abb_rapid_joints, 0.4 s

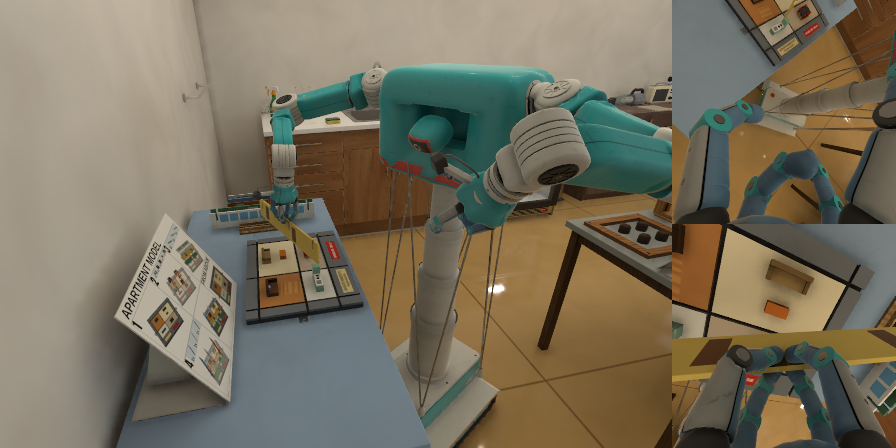R joints 51 63 -69 109 -112 83 20, 405 -328 159, 0 -13 -99, -79 -60 8, 8, tips 0 -11 122, 10 0 122, 0 11 122, -11 0 122. L joints 58 65 -39 80 -59 99 -77, 462 302 395, -22 -61 -76, -25 -72 65, 72, tips 0 102 102, 33 0 123, 0 17 79, -33 0 123. Torso joints 576. Base. Camera 965 589 681, -57 -68 -46, -76 66 -2
T_ROB_R: MoveAbsJ [51.4,62.9,-68.6,108.8,-112.3,82.7,20.1], vmax, fine, tool0;
T_ROB_R: g_MoveTo 8.1;
T_ROB_R: Set_thumb [0.0,-10.5,122.2];
T_ROB_R: Set_index [10.3,0.0,122.4];
T_ROB_R: Set_middle [0.0,11.0,122.2];
T_ROB_R: Set_ring [-10.9,0.0,122.2];
T_ROB_L: MoveAbsJ [58.4,64.9,-39.4,80.3,-58.8,98.5,-77.5], vmax, fine, tool0;
T_ROB_L: g_MoveTo 71.8;
T_ROB_L: Set_thumb [0.0,102.4,102.0];
T_ROB_L: Set_index [33.4,0.0,123.0];
T_ROB_L: Set_middle [0.0,17.3,79.2];
T_ROB_L: Set_ring [-33.2,0.0,123.3];
Set_torso [576.4];
Set_base [0.0,0.0,0.0];

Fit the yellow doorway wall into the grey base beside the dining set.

T_ROB_R: MoveAbsJ [52.1,49.6,-68.8,100.0,-114.7,86.1,39.9], vmax, fine, tool0;
T_ROB_R: g_MoveTo 0.0;
T_ROB_R: Set_thumb [0.0,-6.4,120.2];
T_ROB_R: Set_index [4.3,-1.0,119.4];
T_ROB_R: Set_middle [0.0,6.0,119.2];
T_ROB_R: Set_ring [-5.9,-1.0,120.2];
T_ROB_L: g_MoveTo 71.7;
T_ROB_L: Set_thumb [0.0,102.3,102.1];
T_ROB_L: Set_index [33.3,0.0,123.0];
T_ROB_L: Set_middle [0.0,17.1,79.3];
T_ROB_L: Set_ring [-33.3,0.0,123.4];
Set_base [0.3,0.0,0.0];
